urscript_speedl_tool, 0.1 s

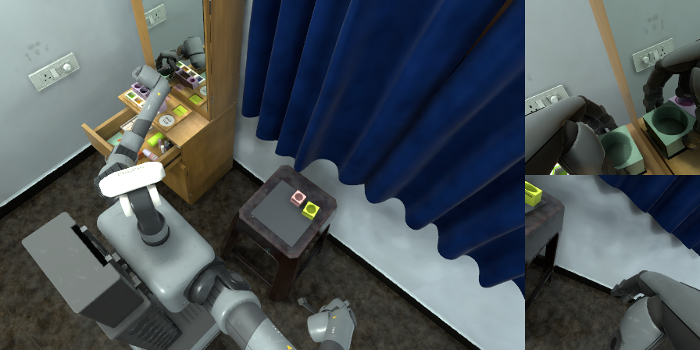R 365 1234 185, -1 100 0, 85 0 53, 96, tips 17 -13 122, 29 106 123, 6 107 125, -18 107 121. L -384 1168 1138, 13 95 30, 76 9 -64, 51, tips 16 -13 123, 27 -81 125, 6 -81 125, -14 -43 56. Base. Camera 1365, 10 86 50, 99 -11 0

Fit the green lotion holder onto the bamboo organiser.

speedl(in_tool([0.000, 0.000, 0.000, 0.00, 0.00, 0.00]), a=5) # right
rq_move(0) # right
set_thumb([0.000, 0.000, 0.000]) # right
set_index([0.000, 0.000, 0.000]) # right
set_middle([0.000, 0.000, 0.000]) # right
set_ring([0.000, 0.000, 0.000]) # right
speedl(in_tool([0.002, 0.006, 0.013, 0.00, 0.00, 0.00]), a=5) # left
rq_move(157) # left
set_thumb([0.000, 0.000, 0.000]) # left
set_index([0.000, 0.000, 0.000]) # left
set_middle([0.000, 0.000, 0.000]) # left
set_ring([0.000, 0.000, 0.000]) # left
set_base([0.000, 0.000, 0.00])
